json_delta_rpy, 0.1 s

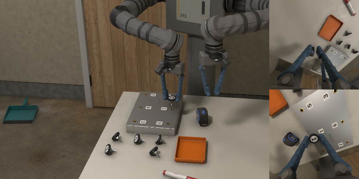R 492 120 904, 0 0 -100, 12 -99 0, 38. L 541 329 1006, 0 0 -100, 70 -71 0, 18. Camera 1888 979 1776, -71 -54 -45, -58 81 -5

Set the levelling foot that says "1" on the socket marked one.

{"right": {"position": {"x": -1.0, "y": -0.1, "z": -1.9}, "rotation": {"roll": 0.0, "pitch": -0.2, "yaw": 0.0}, "grip": 0.23}}
